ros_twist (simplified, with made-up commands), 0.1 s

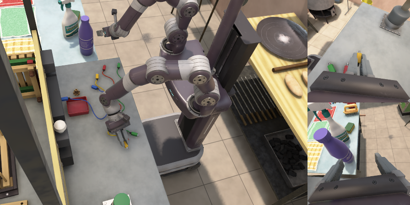R 356 -386 153, 13 -70 -70, -99 -16 -2, 94. L 425 227 56, -18 68 -71, 97 26 0, 13. Base. Camera 669 806 1324, -29 -49 -82, -94 31 14

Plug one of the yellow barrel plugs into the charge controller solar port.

right_twist: {linear: {x: -0.002, y: -0.004, z: -0.001}, angular: {x: 0.00, y: 0.00, z: 0.00}}
right_gripper: {position: 0.094}
left_twist: {linear: {x: 0.099, y: -0.194, z: 0.102}, angular: {x: 0.00, y: -0.01, z: -0.97}}
left_gripper: {position: 0.000}
cmd_vel: {linear: {x: 0.000, y: 0.000}, angular: {z: 0.00}}
